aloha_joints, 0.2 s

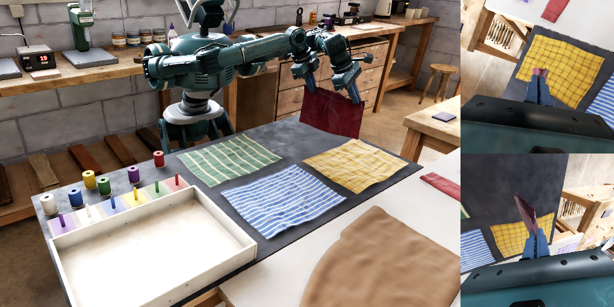R joints 105 -17 -78 56 -85 78 -122, 455 240 232, 16 41 -90, -33 88 34, 2. L joints 111 30 -100 67 76 -100 -132, 614 295 233, 26 43 -86, 33 -88 -34, 3. Torso joints 290. Base. Camera 1361 -646 651, -75 44 -50, 50 87 2
[1.945, 0.522, -1.742, 1.168, 1.324, -1.743, -2.304, 0.02, 1.833, -0.296, -1.366, 0.976, -1.479, 1.367, -2.133, 0.02, 0.290, 0.000, 0.000, 0.000]

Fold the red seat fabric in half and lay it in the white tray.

[1.945, 0.522, -1.742, 1.168, 1.323, -1.742, -2.304, 0.01, 1.833, -0.296, -1.366, 0.975, -1.479, 1.367, -2.134, 0.01, 0.290, 0.006, -0.024, -0.014]
